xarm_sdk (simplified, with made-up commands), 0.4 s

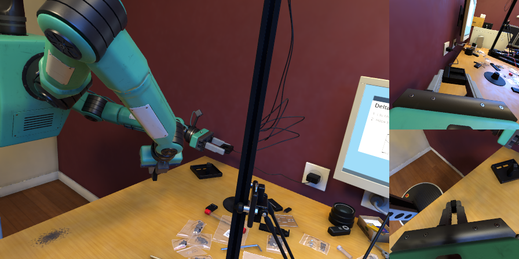R 262 -412 91, 35 57 -74, 85 -53 -1, 12. L 588 -443 85, 24 -96 -17, -97 -24 0, 52. Camera -332 -1020 509, 74 59 -31, 64 -76 9
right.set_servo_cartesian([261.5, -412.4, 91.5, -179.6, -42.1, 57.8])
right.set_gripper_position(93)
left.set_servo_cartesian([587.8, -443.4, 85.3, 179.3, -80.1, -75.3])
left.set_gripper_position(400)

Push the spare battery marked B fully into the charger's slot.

right.set_servo_cartesian([358.7, -435.0, 119.9, -179.5, -42.4, 45.1])
right.set_gripper_position(0)
left.set_servo_cartesian([587.8, -443.7, 85.3, 179.5, -80.3, -75.6])
left.set_gripper_position(323)
